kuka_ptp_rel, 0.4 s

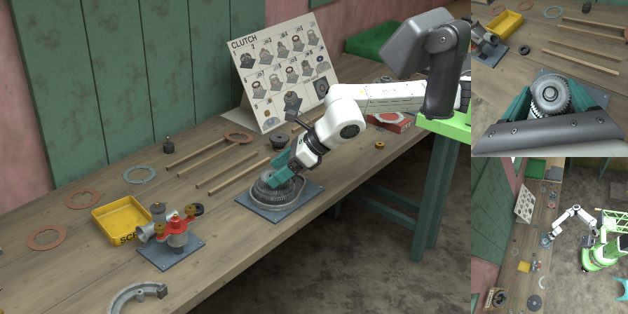R joints 59 72 -96 111 -126 49 25, 853 84 903, 59 40 -71, 56 -83 0, 72. Torso joints 405. Base. Camera 158 917 1625, 60 -60 -53, -71 -70 -2

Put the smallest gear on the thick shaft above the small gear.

PTP_REL {A1 -0.07, A2 -0.48, A3 -0.37, A4 -0.47, A5 -0.50, A6 -0.44, A7 -0.17}
GRIP(82.4)
